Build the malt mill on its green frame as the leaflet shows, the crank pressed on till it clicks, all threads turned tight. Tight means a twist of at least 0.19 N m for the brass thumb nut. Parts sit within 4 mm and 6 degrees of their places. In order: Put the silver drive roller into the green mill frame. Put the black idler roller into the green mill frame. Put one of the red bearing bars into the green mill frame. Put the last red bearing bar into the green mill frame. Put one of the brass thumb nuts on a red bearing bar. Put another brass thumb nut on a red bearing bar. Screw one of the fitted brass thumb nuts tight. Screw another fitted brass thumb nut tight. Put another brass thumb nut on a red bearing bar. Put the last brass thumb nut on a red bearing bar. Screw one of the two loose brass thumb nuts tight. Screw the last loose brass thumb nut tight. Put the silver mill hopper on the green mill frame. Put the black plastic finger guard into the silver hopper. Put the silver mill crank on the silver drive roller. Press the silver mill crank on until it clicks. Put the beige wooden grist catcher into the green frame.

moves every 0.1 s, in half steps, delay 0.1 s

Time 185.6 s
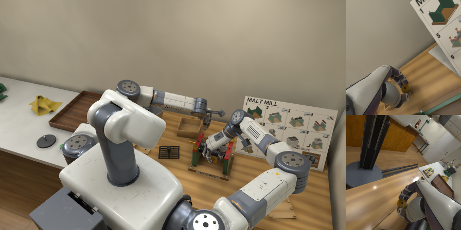C538 R539716450500600500402500481018t515530624i524563625m507563625r490542556l478542551e575656380 L532723510500600500477501403018t515471624i524437625m506439626r490458556l478458551e446650477

R564504541500478500500e452506554 L491450473499442501500e536472485
R552514534500484500500 L491464473499442501500e540482484
R536514523499488499500 L489476474499442501500e541490482
R521510513 L489490474499442501500
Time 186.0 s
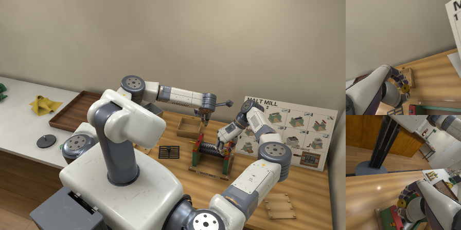C538 R550718457499600500405499469018t515530624i524563625m507563625r490542556l478542551e566658389 L529715505500600500518500402018t515471624i524437625m506439626r490458556l478458551e453645474

R508504506500496497500 L489502474497442500500
L491510473497442500500
L489512474499442501500
L491512476499444501500
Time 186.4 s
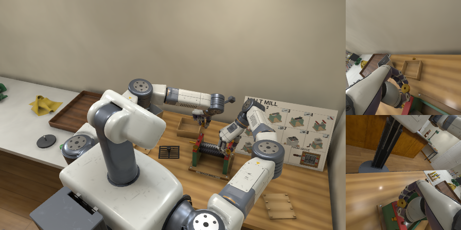C538 R551718457500600500405500467018t515530624i524563625m507563625r490542556l478542551e564658391 L527715499500600500556499417018t515471624i524437625m506439626r490458556l478458551e461649471

L491512479499448501500e534514481
L492512480500456500500
Rt502514497r500501500 L493508484501464501500
L493508487500472500500
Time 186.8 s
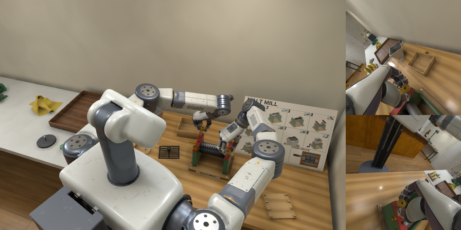C538 R551718457500600500405500468018t515530624i524563625m507563625r490543556l478542551e564658391 L526718495500600500580500440018t515471624i524437625m506439626r490458556l478458551e466652467

L496504493500480500500
R500500500 L499502496500488500500
hold
hold
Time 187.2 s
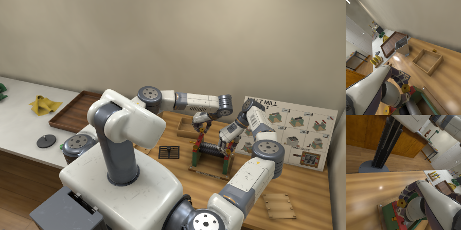C538 R551718457500600500405500468018t516530625i524563625m507563625r490543556l478542551e564658391 L525718494500600500586500448018t515471624i524437625m506439626r490458556l478458551e468653466

hold
R500502500 L499502499
R500506500499500499500 L499506499501500504500
R500510503497500497500 L499508499504500507500
R500512503 L499510499
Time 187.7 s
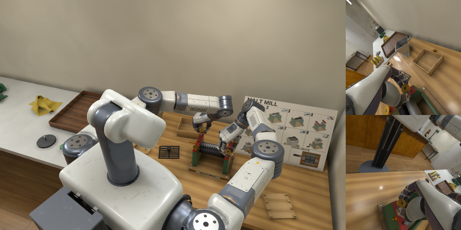C538 R551719458501600499405501468018t516530625i524563625m507563625r490543556l478542551e563658392 L525719494498600501585503448018t515471624i524437625m506439626r490458556l478458551e469654465

R500512500497500500500 L499512499503500503500
R500510500 L499512501503500503500
R500510500 L500512500i498509497r500499499
R500510500 L500510500
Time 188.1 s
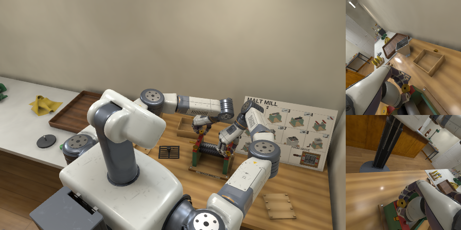C538 R551722458501600498405500468018t516530625i524563625m507563625r490543556l478542551e562660393 L524722494496600503585505448018t515471624i524437625m506439626r490457556l478458551e470656465

R500510500 L500510500
R500510500 L500510500
R500508500 L500510500
R500506500 L501508499
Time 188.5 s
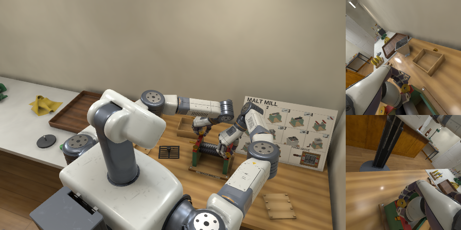C538 R551724458501600498405500468018t516530625i524563625m507563625r490543556l478542551e561661393 L525723494496600503585505448018t515471624i524438625m506439625r490457556l478458551e470657464

hold
hold
R501504501500516500500t502517495i498491497m499492498 L500506500500516500500t502483495i498510497
R501504501500538500500t502519493i498489496m499491497 L500506500500538500500t503481494i498511496m500508497
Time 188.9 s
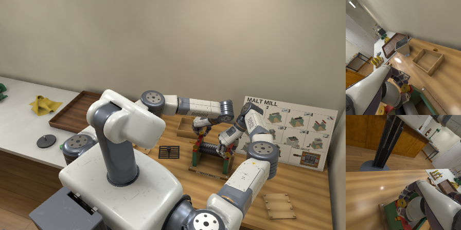C538 R551724458501600498404501471017t516530625i524563625m507563625r490543556l478542551e562661392 L525724494496600503584505445017t515471624i524437625m506439625r490457556l478458551e470657465

R503504500500574500500t502520493e572494431 L500506500500572500500t503480494e447470537
R503506500500602500500 L499506501499602501500i498512496
R504504499500620500500e588480390 L500504503499620501500t502481494e409456549
R503504500500620500500 L500504503500620500500
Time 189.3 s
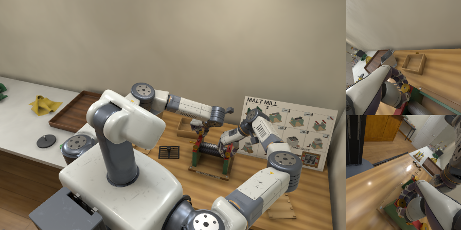C538 R551724457501600497406502534017t515531624i524563625m506562625r490543556l478542551e578659375 L524724494498600505534505406017t516470624i524437625m506440625r490457556l478458551e456650473

R503504500501604501500e548456426 L500504503500604500500e409470535
R501504499501588501500 L501504501500588500500
R501504499501578501500 L501504501500578500500
R501504499501566501500e497418497 L501504501500566500500e443490513
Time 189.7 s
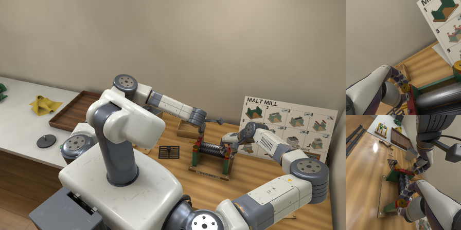C538 R551724457499600498447501585017t515531624i524563625m506562625r490543556l478542551e585648364 L524724495501600505469505405017t516470624i524437625m506440625r490457556l478458551e439645479

R500504500500552500500 L501504501500554500500
R501504501500544500500 L503504500500544500500
R503504500500542500500 L501504501499542499500
R501504499500540500500e470442526 L503504500499542499500
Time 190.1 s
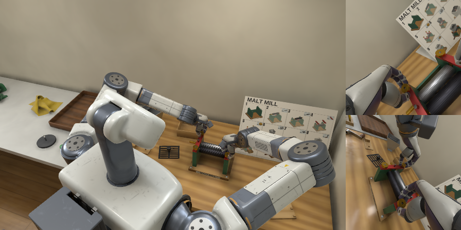C538 R551724457498600500479500598017t515531624i524562625m506562625r490543556l478542551e580631368 L524724495503600504439505421017t516470624i524437625m506440625r490457556l478458551e431644480

R501504499497540500500e490484510 L503504500500542500500
R501504499497546500500e513526490 L503504500500544500500
R501504499500550500500e522554485 L501504499499550501500e487476501
R501504499500552500500e520560489 L501504499499552501500
